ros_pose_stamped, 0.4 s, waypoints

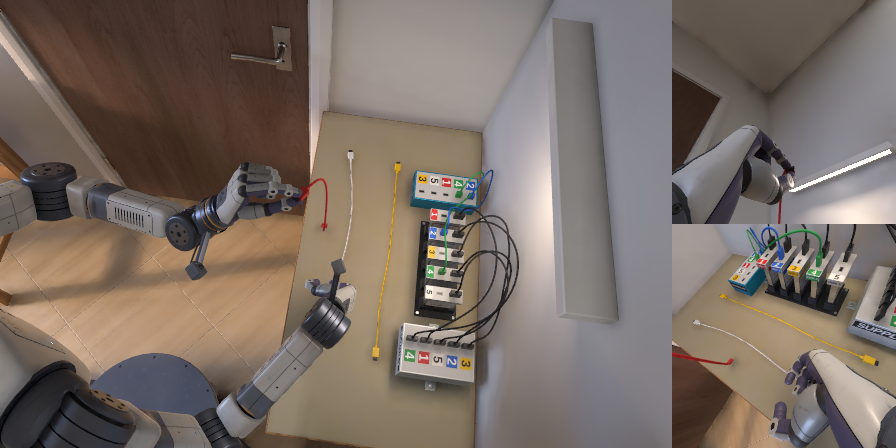R 508 -333 898, 23 70 -67, 53 -67 -52, 15, tips 17 26 107, 17 68 108, 6 43 74, -10 40 66, -22 39 60. L 511 -274 1262, 51 -86 6, -13 -15 -98, 0, tips 17 -38 123, 17 -56 124, 7 -45 63, -10 -43 56, -22 -42 51. Base. Camera 205 -489 2000, 37 17 -91, 49 -87 4
right_pose: {position: {x: 0.5085, y: -0.3327, z: 0.8977}, orientation: {x: -0.889, y: -0.214, z: -0.214, w: 0.344}}
right_gripper: {position: 0.0150}
right_thumb: {thumb_x: 0.0174, thumb_y: 0.0257, thumb_z: 0.1066}
right_index: {index_x: 0.0171, index_y: 0.0680, index_z: 0.1076}
right_middle: {middle_x: 0.0065, middle_y: 0.0434, middle_z: 0.0738}
right_ring: {ring_x: -0.0099, ring_y: 0.0404, ring_z: 0.0662}
right_little: {little_x: -0.0216, little_y: 0.0387, little_z: 0.0600}
left_pose: {position: {x: 0.5111, y: -0.2736, z: 1.2623}, orientation: {x: -0.242, y: 0.642, z: -0.717, w: 0.125}}
left_gripper: {position: 0.0000}
left_thumb: {thumb_x: 0.0169, thumb_y: -0.0376, thumb_z: 0.1231}
left_index: {index_x: 0.0168, index_y: -0.0558, index_z: 0.1242}
left_middle: {middle_x: 0.0065, middle_y: -0.0450, middle_z: 0.0626}
left_ring: {ring_x: -0.0101, ring_y: -0.0432, ring_z: 0.0562}
left_little: {little_x: -0.0219, little_y: -0.0418, little_z: 0.0511}
base: {forward: 0.0000, left: 0.0000, turn_left: 0.000}

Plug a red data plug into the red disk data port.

right_pose: {position: {x: 0.5084, y: -0.3327, z: 0.8981}, orientation: {x: -0.889, y: -0.215, z: -0.214, w: 0.344}}
right_gripper: {position: 0.0149}
right_thumb: {thumb_x: 0.0171, thumb_y: 0.0253, thumb_z: 0.1066}
right_index: {index_x: 0.0170, index_y: 0.0678, index_z: 0.1075}
right_middle: {middle_x: 0.0065, middle_y: 0.0434, middle_z: 0.0739}
right_ring: {ring_x: -0.0100, ring_y: 0.0405, ring_z: 0.0655}
right_little: {little_x: -0.0212, little_y: 0.0392, little_z: 0.0597}
left_pose: {position: {x: 0.5121, y: -0.2743, z: 1.2756}, orientation: {x: -0.246, y: 0.632, z: -0.726, w: 0.113}}
left_thumb: {thumb_x: 0.0187, thumb_y: -0.0542, thumb_z: 0.1163}
left_index: {index_x: 0.0201, index_y: -0.0375, index_z: 0.1156}
left_ring: {ring_x: -0.0104, ring_y: -0.0430, ring_z: 0.0559}
left_little: {little_x: -0.0216, little_y: -0.0418, little_z: 0.0512}
